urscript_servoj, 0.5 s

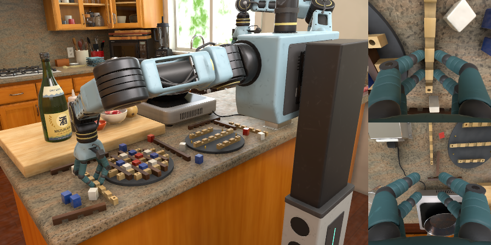R joints 147 56 -125 110 -58 95 136, 405 -248 323, 0 0 -100, 0 100 0, 28, tips 19 -22 132, 19 22 131, -19 22 131, -19 -22 131. L joints 66 92 -89 101 -94 67 101, 369 489 19, 0 -1 -100, -1 100 -1, 12, tips 19 14 131, 19 -14 131, -19 -14 131, -19 14 131. Torso joints 792. Base. Camera -426 784 469, 73 -61 -32, -65 -76 -2
servoj([2.5743, 0.9781, -2.1807, 1.9271, -1.0044, 1.6533, 2.3792]) # right
rq_move(192) # right
set_thumb([0.019, -0.022, 0.132]) # right
set_index([0.019, 0.022, 0.131]) # right
set_middle([-0.019, 0.022, 0.131]) # right
set_ring([-0.019, -0.022, 0.131]) # right
servoj([1.1565, 1.6055, -1.5555, 1.7683, -1.6328, 1.1776, 1.7546]) # left
rq_move(228) # left
set_thumb([0.019, 0.014, 0.131]) # left
set_index([0.019, -0.014, 0.131]) # left
set_middle([-0.019, -0.014, 0.131]) # left
set_ring([-0.019, 0.014, 0.131]) # left
set_torso([0.792])
set_base([0.000, 0.000, 0.0000])

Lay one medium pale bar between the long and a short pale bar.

servoj([2.5749, 0.9792, -2.1808, 1.9280, -1.0047, 1.6533, 2.3793]) # right
set_index([0.019, 0.023, 0.130]) # right
set_middle([-0.019, 0.023, 0.130]) # right
set_ring([-0.019, -0.023, 0.130]) # right
servoj([1.1701, 1.6225, -1.5357, 1.7898, -1.6272, 1.2105, 1.7572]) # left
rq_move(255) # left
set_thumb([0.019, 0.002, 0.125]) # left
set_index([0.019, 0.005, 0.122]) # left
set_middle([-0.019, 0.006, 0.121]) # left
set_ring([-0.019, -0.008, 0.120]) # left
set_base([0.000, 0.000, 0.0005])
